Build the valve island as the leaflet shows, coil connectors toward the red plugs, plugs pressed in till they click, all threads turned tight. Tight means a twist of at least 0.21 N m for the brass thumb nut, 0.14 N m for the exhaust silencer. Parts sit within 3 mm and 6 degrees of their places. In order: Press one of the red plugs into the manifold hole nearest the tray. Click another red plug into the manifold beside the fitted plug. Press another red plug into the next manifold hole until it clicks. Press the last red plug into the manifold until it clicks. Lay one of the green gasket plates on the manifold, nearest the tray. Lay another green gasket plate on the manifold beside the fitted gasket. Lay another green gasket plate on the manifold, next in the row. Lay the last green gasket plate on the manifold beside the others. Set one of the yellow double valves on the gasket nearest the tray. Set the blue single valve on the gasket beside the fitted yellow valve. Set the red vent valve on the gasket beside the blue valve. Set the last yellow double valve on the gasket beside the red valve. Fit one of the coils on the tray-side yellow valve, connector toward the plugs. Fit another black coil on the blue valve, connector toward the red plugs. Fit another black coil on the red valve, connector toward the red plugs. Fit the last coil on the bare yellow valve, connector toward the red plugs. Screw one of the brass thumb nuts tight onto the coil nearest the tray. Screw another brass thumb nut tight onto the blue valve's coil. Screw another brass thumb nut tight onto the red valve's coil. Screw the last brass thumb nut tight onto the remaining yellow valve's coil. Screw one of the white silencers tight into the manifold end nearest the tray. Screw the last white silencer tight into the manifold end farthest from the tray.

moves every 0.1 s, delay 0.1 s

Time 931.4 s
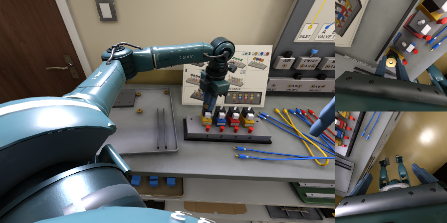C540 R566539277500600501570501428110e604497214 L540585362501600501531500405025e465539352 E546540

hold
hold
L500500501500487500500
Re499500500 L500500501500464500500e499497500
L500500500500449500500
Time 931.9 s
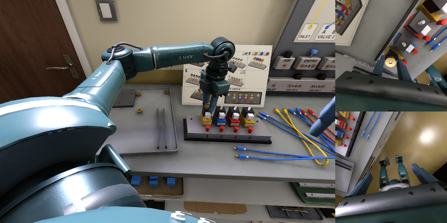C540 R566539277500600501570501428110e604497214 L540585362501600501538500408033e465539352 E546540

L500500500500444500500
L500500500500443500500
L500500500500443500500
L500500500500443500500
Re500500499 L500500500500443500500e499497500
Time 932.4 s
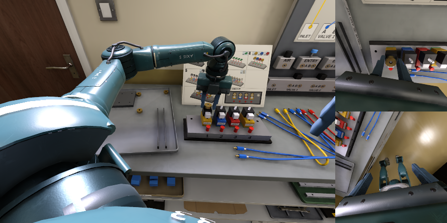C540 R566539277500600501570501428110e604497214 L540585362501600501599499484033e465538352 E546540

L500500500500443499500
L500499501500443500500
L500500500500443500500
L500500500500443500500
L500500500500443500500
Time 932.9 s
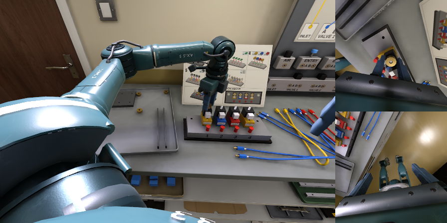C540 R566539277500600501570501428110e604497213 L540585362501600500561499579033e465537352 E546540

L500500500500443500500e500498500
Re502503501 L500500500500443500500
L500500500500443500500
L500501500500443500500
L500500500500443500500e501497500
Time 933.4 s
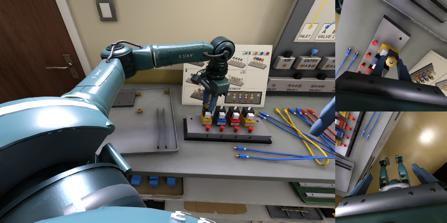C540 R566539277500600501570501428110e605497214 L540585362501600500460500592033e465537352 E546540

L500500500500443500500
L500500500500443500500
L500500500500443500500
L500500500500443500500
L500500500500456500500
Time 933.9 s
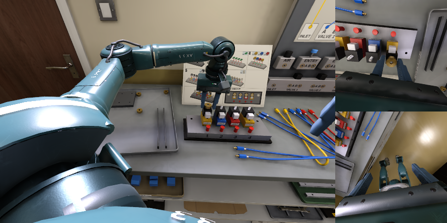C540 R566539277500600501570501428110e604497214 L540585362502600501400501508033e465537352 E546540

L500500500500479500500
L500500500500495500467
hold
hold
hold
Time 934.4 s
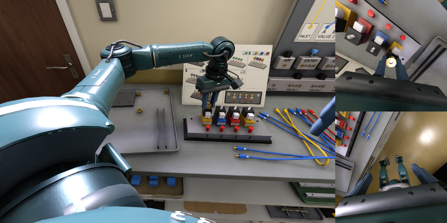C540 R566539277500600501570501428110e605497214 L540585362502600501405502469026e465537352 E546540

L500500500500513500500
L500500500500536500500e501498500
L501500500500551500500
L501500500500556500500
L501500500500557500500
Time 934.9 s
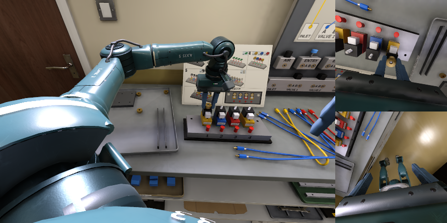C540 R566539277500600501570501428110e605497214 L540585362501600501401501514025e465537352 E546540

L501500500500557500500
L501500500500557500500e501499500
L501500500500558500500
L501500500500557500500
L501500500500557500500
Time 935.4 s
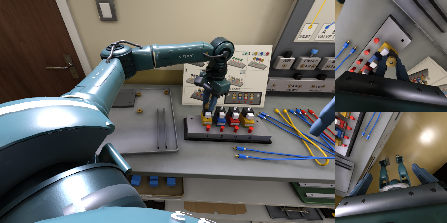C540 R566539277500600501570501428110e605497214 L540585362501600500465500594025e465537352 E546540

L501500500500557500500
L501500500500557500500
Re499500500 L501500500500558500500e500498500
L501500499500558500500
L501500499500557500500
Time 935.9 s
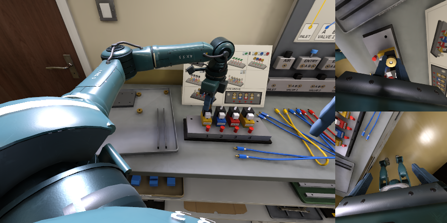C540 R566539277500600501570501428110e605497214 L540585362501600501565499576025e465538352 E546540

L501500499500557500500
L501500499500557500500
L501500499500558500500
L501500499500545500500
L501500499500522500500
